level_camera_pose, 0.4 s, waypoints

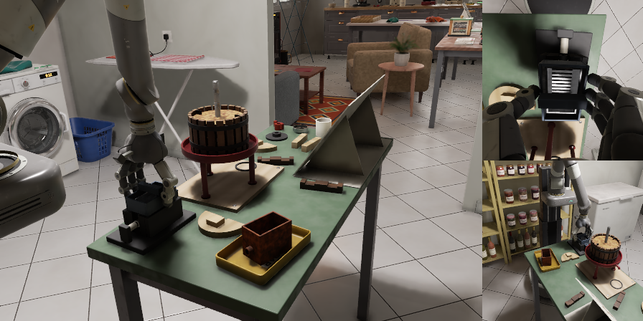R -258 493 996, -2 100 2, -85 -3 53, 85, tips 0 -55 176, 30 53 178, 0 53 178, -30 53 178. Base. Camera 1495, -2 38 93, 100 4 0
R436623499498600502415497553085t500500500i500500500m500500500r500500500 B500500500

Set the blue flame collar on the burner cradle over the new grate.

R436622499498600502415497553089t500498500i500502500m500502500r500502500
